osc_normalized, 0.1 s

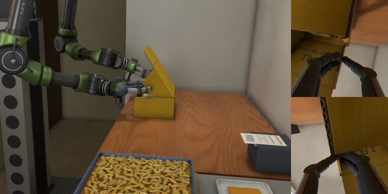R 475 -122 127, 98 19 6, -19 98 2, 0, tips 0 -11 144, 12 4 145, -12 4 146. L 480 99 129, 92 -26 -31, 24 97 -11, 5, tips 0 15 145, 12 -7 145, -12 -8 145. Base. Camera 581 -1332 419, -9 96 -26, 99 10 3

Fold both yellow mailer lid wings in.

[0.000, 0.000, 0.000, 0.000, 0.000, 0.000, 1.00, 0.000, 0.000, 0.000, 0.000, 0.000, 0.000, 0.000, 0.000, 0.000, -0.019, 0.003, 0.007, 0.010, 0.002, -0.007, 0.44, 0.000, 0.060, 0.000, 0.000, -0.067, 0.003, 0.000, -0.065, 0.003, 0.000, 0.000, 0.000]
